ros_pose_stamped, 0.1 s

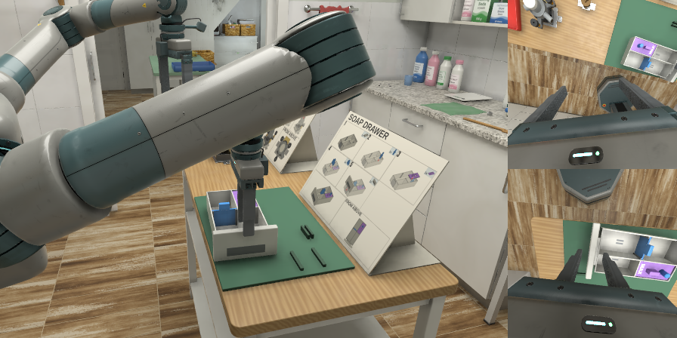R 522 -135 101, 0 0 -100, 42 91 0, 50. L 572 278 303, 0 0 -100, 0 -100 0, 128. Camera 64 -763 565, 56 73 -39, 80 -60 1
right_pose: {position: {x: 0.5223, y: -0.1353, z: 0.1011}, orientation: {x: 0.215, y: 0.977, z: 0.002, w: 0.002}}
right_gripper: {position: 0.0505}
left_pose: {position: {x: 0.5718, y: 0.2780, z: 0.3031}, orientation: {x: 1.000, y: 0.000, z: -0.001, w: 0.000}}
left_gripper: {position: 0.1280}

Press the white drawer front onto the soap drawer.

right_pose: {position: {x: 0.5220, y: -0.1355, z: 0.1403}, orientation: {x: 0.215, y: 0.977, z: 0.001, w: 0.001}}
left_pose: {position: {x: 0.5716, y: 0.2782, z: 0.3031}, orientation: {x: 1.000, y: 0.000, z: 0.000, w: 0.000}}
